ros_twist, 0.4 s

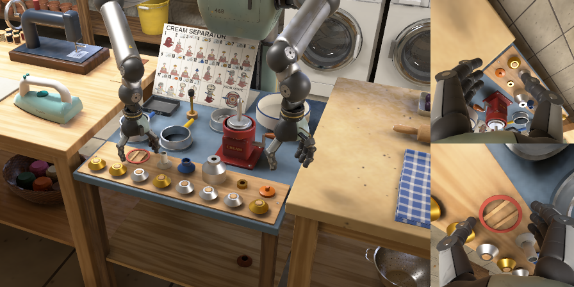R 591 -179 28, -2 0 -100, -82 57 1, 98, tips 0 -58 145, 23 57 146, 0 58 146, -23 57 146. L 686 362 204, -1 0 -100, 69 -73 -1, 69, tips 0 44 145, 23 -43 147, 0 -43 147, -23 -43 147. Base. Camera 1735 573 1010, -76 -31 -58, -37 93 -1

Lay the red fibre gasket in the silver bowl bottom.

right_twist: {linear: {x: 0.001, y: -0.001, z: -0.019}, angular: {x: 0.00, y: 0.00, z: 0.00}}
right_gripper: {position: 0.073}
right_thumb: {thumb_x: 0.000, thumb_y: 0.013, thumb_z: -0.002}
right_index: {index_x: 0.000, index_y: -0.035, index_z: -0.001}
right_middle: {middle_x: 0.000, middle_y: -0.035, middle_z: -0.001}
right_ring: {ring_x: 0.000, ring_y: -0.033, ring_z: 0.000}
left_twist: {linear: {x: 0.000, y: 0.000, z: 0.000}, angular: {x: 0.00, y: 0.00, z: 0.00}}
left_gripper: {position: 0.070}
left_thumb: {thumb_x: 0.000, thumb_y: 0.000, thumb_z: 0.000}
left_index: {index_x: 0.000, index_y: 0.000, index_z: 0.000}
left_middle: {middle_x: 0.000, middle_y: 0.000, middle_z: 0.000}
left_ring: {ring_x: 0.000, ring_y: 0.000, ring_z: 0.000}
cmd_vel: {linear: {x: 0.000, y: 0.000}, angular: {z: 0.000}}
